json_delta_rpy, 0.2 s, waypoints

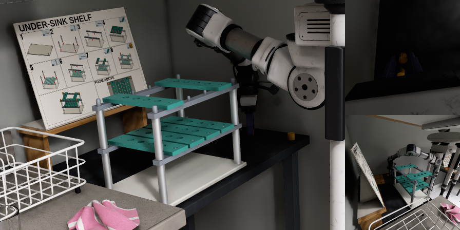R 672 -365 880, 0 0 -100, -50 86 0, 36. Base. Camera -320 1098 1406, 65 -72 -25, -75 -65 -9

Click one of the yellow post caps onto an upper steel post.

{"arm": {"position": {"x": 0.0, "y": 0.0, "z": -4.0}, "rotation": {"roll": 0.0, "pitch": -0.2, "yaw": 0.0}}}
